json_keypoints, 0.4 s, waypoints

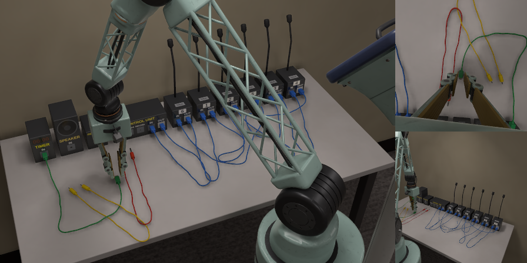R 412 -542 59, 0 0 -100, 100 -5 0, 21. Base. Camera 626 729 1317, -28 -70 -65, -93 37 0
{"arm": {"points": [412.1, -541.5, 179.0, 391.3, -540.6, 59.1, 431.8, -542.6, 58.9]}, "base": [0.0, 0.0, 0.000]}

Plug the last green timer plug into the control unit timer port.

{"arm": {"points": [412.4, -537.2, 146.5, 391.8, -536.0, 26.6, 432.2, -538.0, 26.4]}, "base": [0.1, 0.0, 0.000]}
